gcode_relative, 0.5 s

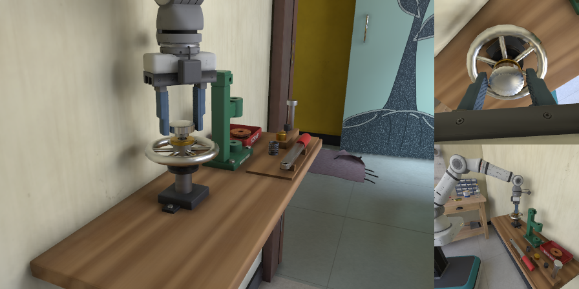R 700 0 140, 0 2 -100, -24 -97 -2, 52. Camera 214 382 314, 68 -66 -32, -69 -72 0

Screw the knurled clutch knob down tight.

G91 G1 X0.4 Y0.1 Z0.0 A-0.1 B0.1 C1.6 S11.8
